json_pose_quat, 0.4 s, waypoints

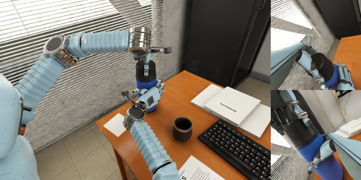R 691 149 140, 15 94 -30, 99 -15 4, 101, tips 17 32 127, 25 149 126, 7 150 127, -11 149 122, -27 143 106. L 699 143 257, 1 0 -100, -62 -78 -1, 94, tips 16 -32 129, 25 -142 127, 6 -142 127, -11 -142 122, -27 -143 106. Camera 294 -348 618, 45 66 -61, 78 -61 -9
{"right": {"position": [0.691, 0.149, 0.140], "rotation": [0.375, -0.603, -0.534, -0.458], "gripper": 0.101, "thumb": [0.017, 0.032, 0.127], "index": [0.025, 0.149, 0.126], "middle": [0.007, 0.150, 0.127], "ring": [-0.011, 0.149, 0.122], "little": [-0.027, 0.143, 0.106]}, "left": {"position": [0.699, 0.143, 0.257], "rotation": [0.003, -0.944, 0.331, -0.003], "gripper": 0.094, "thumb": [0.016, -0.032, 0.129], "index": [0.025, -0.142, 0.127], "middle": [0.006, -0.142, 0.127], "ring": [-0.011, -0.142, 0.122], "little": [-0.027, -0.143, 0.106]}}

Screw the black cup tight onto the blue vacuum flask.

{"right": {"position": [0.692, 0.149, 0.137], "rotation": [0.377, -0.604, -0.533, -0.458], "gripper": 0.086, "thumb": [0.015, 0.055, 0.128], "index": [0.023, 0.121, 0.130], "middle": [0.007, 0.133, 0.128], "ring": [-0.010, 0.144, 0.123], "little": [-0.025, 0.137, 0.108]}, "left": {"position": [0.698, 0.142, 0.256], "rotation": [0.001, -0.907, 0.420, -0.003], "gripper": 0.084, "thumb": [0.016, -0.055, 0.128], "index": [0.024, -0.127, 0.130], "middle": [0.006, -0.135, 0.128], "ring": [-0.012, -0.135, 0.123], "little": [-0.027, -0.141, 0.107]}}
